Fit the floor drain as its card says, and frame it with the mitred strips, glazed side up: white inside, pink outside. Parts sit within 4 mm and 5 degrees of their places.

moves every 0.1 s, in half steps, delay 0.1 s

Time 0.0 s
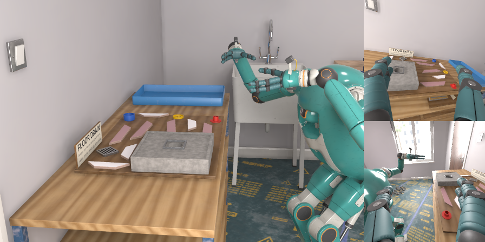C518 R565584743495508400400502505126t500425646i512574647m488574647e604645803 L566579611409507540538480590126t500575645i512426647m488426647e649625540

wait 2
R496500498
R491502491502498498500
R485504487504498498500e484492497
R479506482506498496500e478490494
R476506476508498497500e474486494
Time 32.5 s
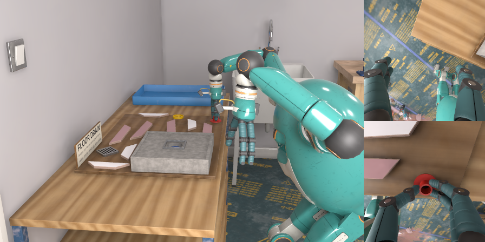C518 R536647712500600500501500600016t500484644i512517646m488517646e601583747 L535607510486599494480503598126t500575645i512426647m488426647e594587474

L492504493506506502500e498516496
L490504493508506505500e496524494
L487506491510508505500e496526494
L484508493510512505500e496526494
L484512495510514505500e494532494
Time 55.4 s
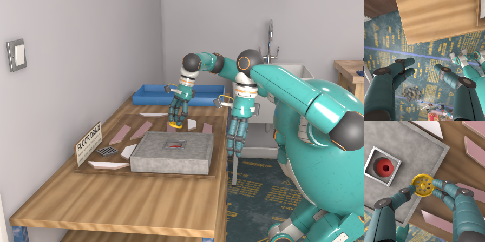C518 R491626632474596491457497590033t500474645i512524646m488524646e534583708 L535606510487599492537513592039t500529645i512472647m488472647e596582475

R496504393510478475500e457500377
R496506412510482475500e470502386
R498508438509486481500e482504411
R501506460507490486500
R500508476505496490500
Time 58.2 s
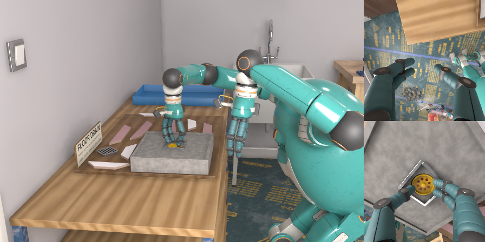C518 R489636605499600499440500580036t500472645i512526646m488526646e522587671 L535606510487599492537513592039t500529645i512472647m488472647e597582475

Ri500502500m500502500
R498496500
R500498500i500501500
hold
hold
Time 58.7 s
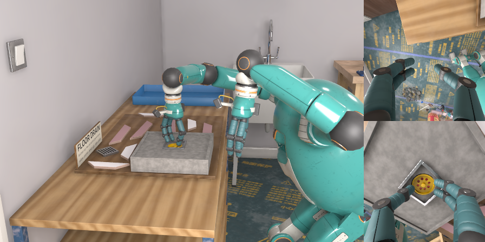C518 R489635605499600500440500580039t500472645i512528646m488528646e522587671 L535606510487599492537513592039t500529645i512472647m488472647e597582475

R500486500t500503500i500497500m500497500
R500474504500502502500i500498500m500498500
R497476518493510514500t500502500i500498500m500497500
R495484540486520525500t500504500i500497500m500497500
R491484570482534531500t500499500i500501500m500501500
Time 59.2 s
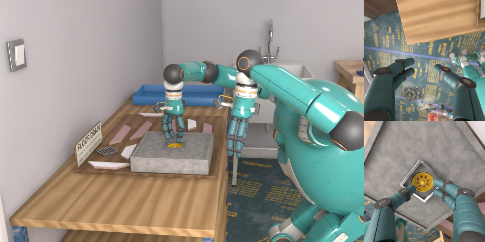C518 R488631607495600498443499582035t500474645i512526646m488526646e523585674 L535606510487599492537513592039t500529645i512472647m488472647e597582475

R488480589480548531500t500499500i500500501m500500501
R485478603482556523500t500499500
R482476609487558511500
R480474611490560501500i500499500m500499500e541486573
R480474611490560497500e542484563
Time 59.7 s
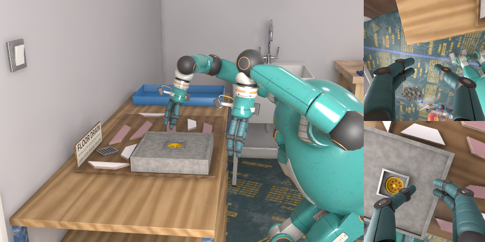C518 R484626631470595491483504598034t500474645i512525647m488525647e531583703 L535606510487599492538513592039t500529645i512472647m488472647e597582475

R480474611490560497500
R480474611490560499500
R480476611490560501500
R480476607490556503500
R483478595490550503500
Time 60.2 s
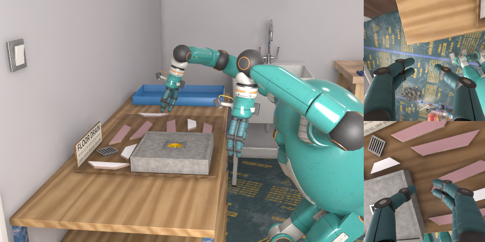C518 R479619661468595498538515591034t500474645i512525647m488525647e542581719 L535606510487599492538513592039t500529645i512472647m488472647e597582475

R488482577492540505500
R493490544496522504500
R497498514498508502500
hold
R500500498
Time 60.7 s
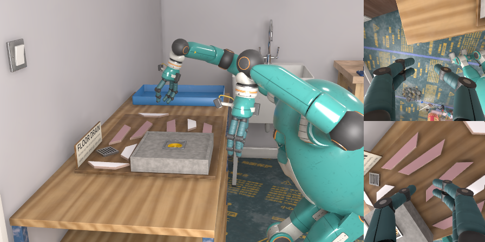C518 R476615678465594502563522575034t500474645i512525647m488525647e548581725 L535606510487599492537513592039t500529645i512472647m488472647e597582475

B500500501
B503500508
B507502522
B512504537
B516505551
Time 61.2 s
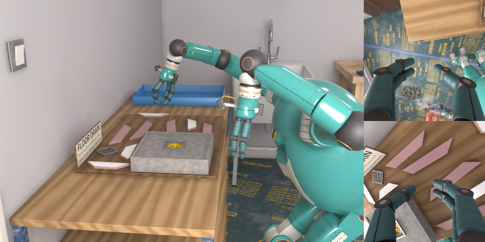C518 R472615671465594500559522578034t500474645i512525647m488525647e543581723 L538606506487599491533513593039t500529645i512472647m488472647e599582474

B520506561
B522507568
B523507571
B522507571
B521506567
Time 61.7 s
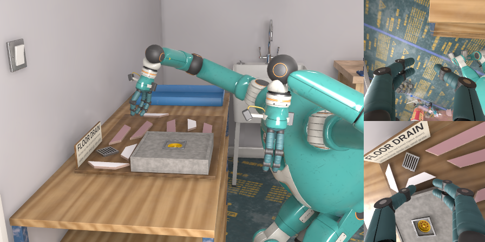C518 R451615627466594492539522590034t500474645i512525647m488525647e510581697 L555606484489599488510513599039t500529645i512472647m488472647e621582468

B518506558
B515505547
B511503533
B506501518
hold
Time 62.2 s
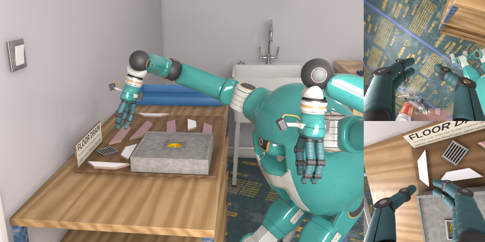C518 R442615592468594486522521595033t500474645i512525647m488525647e486581668 L571606470492599487492512599039t500529645i512472647m488472647e641582466

hold
hold
hold
hold
R489512515498510496500
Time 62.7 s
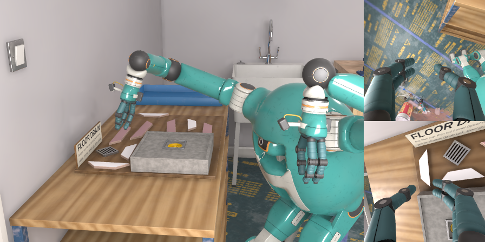C518 R443615592468594486522522595033t500474645i512525647m488525647e485581667 L571606470492599487492513599039t500529645i512472647m488472647e641582466

R478528533499520490500
R462546553497532486500
R451558569497542484500
R446566578497548484500
R446568578497550482500
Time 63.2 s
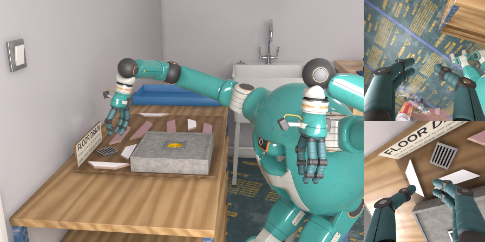C518 R434626605476597491549520585033t500474645i512525647m488525647e485585671 L571606470492599487492513599039t500529645i512472647m488472647e641582466

R453560567502544478500
R462546551504534474500
R474530532504522476500
R484518521503512480500
R491508511503506488500
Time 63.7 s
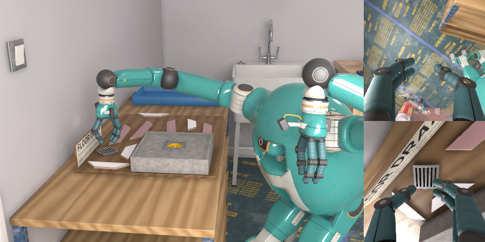C518 R424639619495600498576505565033t500474645i512525647m488525647e483591669 L571606470492599487492513599039t500529645i512472647m488472647e641582466

R496504506503504492500
hold
hold
hold
R498516502
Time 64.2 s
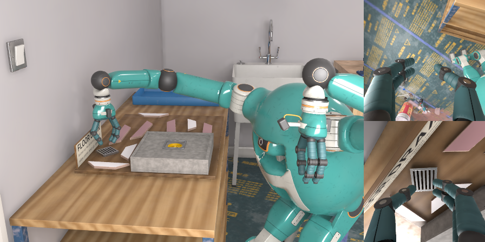C518 R423640621500600500578500563033t500474645i512525647m488525647e482592665 L571606470492599487492513599039t500529645i512472647m488472647e641582466

R498532504
R500534504502500500500
R500526502
R500518498
R500512498
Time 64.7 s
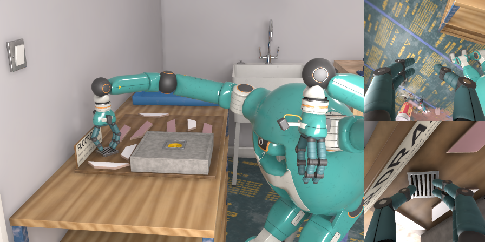C518 R423646621500600500578500563033t500474645i512525647m488525647e481594666 L571606470492599487492513599039t500529645i512472647m488472647e641582466

R500508500
Re504494502
Rt500499501
Rt500498501
Rt500502501i500495500m500495500
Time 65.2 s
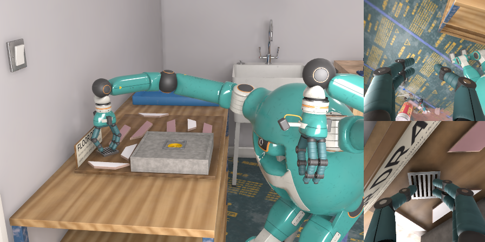C518 R423647621499600500578501563032t500476645i512525647m488525647e482593666 L571606470492599487492513599039t500529645i512472647m488472647e641582466

Rt500503501i500494500m500494500
Rt500504501i500498500m500499500
Rt500505500i500499499m500499499
Rt500506500
Rt500503499i500497499m500497499
Rt500508497i500492498m500492498
Rt500513495i500487497m500487497
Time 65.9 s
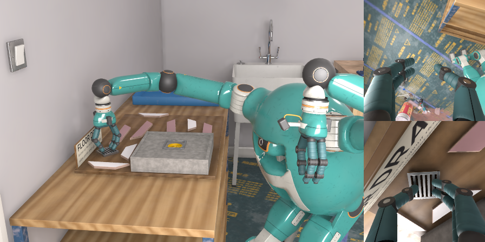C518 R423647621500600500578500563026t500479646i512522647m488522647e482593666 L571606470492599487492513599039t500529645i512472647m488472647e641582466

Rt500515494i500486496m500486496
Rt500516494
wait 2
R500492500500500500500
R502476500
R504454498500500504500
R508438499499498508500
R518418497497494514500
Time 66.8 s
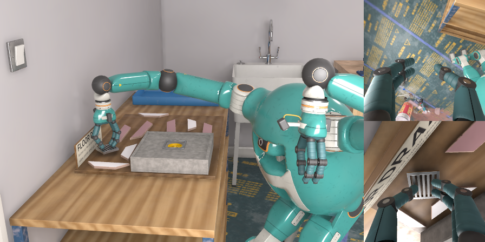C518 R423642621499600500578501563026t500479646i512522647m488522647e482592666 L571606470492599487492513599039t500529645i512472647m488472647e641583466

R530400494496490522500
R549396491496486530500
R563402488498482532500
R577414483498476530500
R588426480500472522500
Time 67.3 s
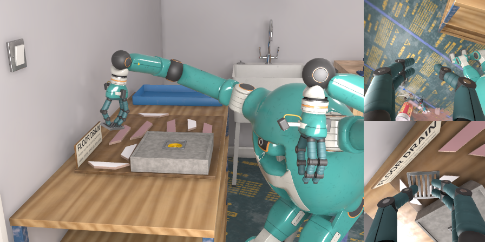C518 R433618619477597496568519571026t500479646i512522647m488522647e489583677 L571606470492599487492513599039t500529645i512472647m488472647e641582466

R598442479503470510500
R604456475508466501500
R608476474509464493500e510480503
R610492472509462487500
R608512472512462477500
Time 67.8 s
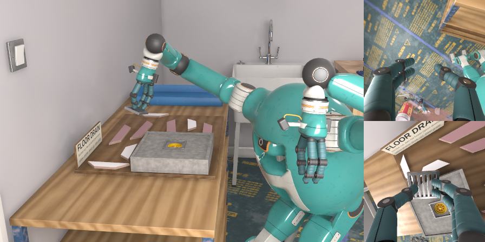C518 R459603613470595491543521588026t500479646i512522647m488522647e495578683 L571606470492599487492513599039t500529645i512472647m488472647e641582466

R602534471516464469500
R590558474516470467500
R576574481514476469500
R549580489510484479500
R523574494505492488500
